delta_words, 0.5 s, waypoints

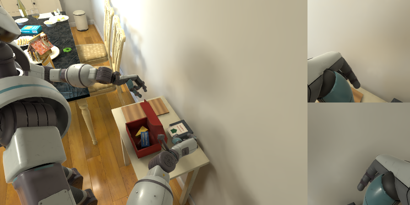R 167 767 569, 2 52 85, 100 -6 2, 23, tips 22 28 153, 22 88 155, 9 54 93. L -53 771 905, 65 67 -35, -48 1 -88, 23, tips 21 -28 153, 22 -88 155, 9 -54 93. Camera 1015, 2 69 73, 100 -3 0

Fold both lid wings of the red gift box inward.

R left 72 down 3 near 6 tipnear 10 cw 16 tipleft 5t500500500i500499500m500501500 L right 0 open 1t500500500i499500499m500501500
